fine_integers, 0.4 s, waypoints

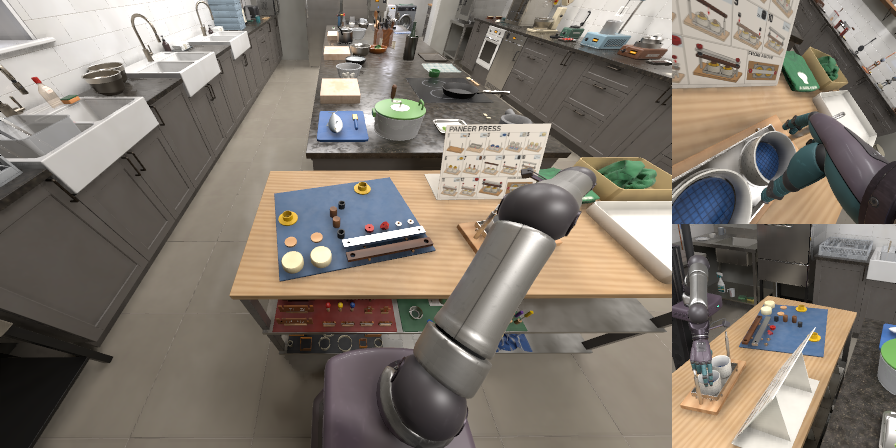R 558 -538 951, -2 -2 -100, 61 -80 0, 96, tips 15 -9 124, 24 102 125, 6 103 125, -10 40 66, -21 39 59. Base. Head 0 48. Camera 21 151 1511, 67 0 -74, 0 -100 0
55758,-53819,95123,29673,10024,-388,9600,1495,-925,12393,2414,10245,12505,637,10323,12536,-1010,4017,6570,-2134,3934,5883,0,0,0,-21,8362

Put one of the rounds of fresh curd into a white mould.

55765,-53823,96399,29676,10024,-388,9600,1510,-981,12431,2421,10250,12503,631,10395,12531,-1005,4042,6512,-2096,3933,5916,1,17,-1,-30,8360
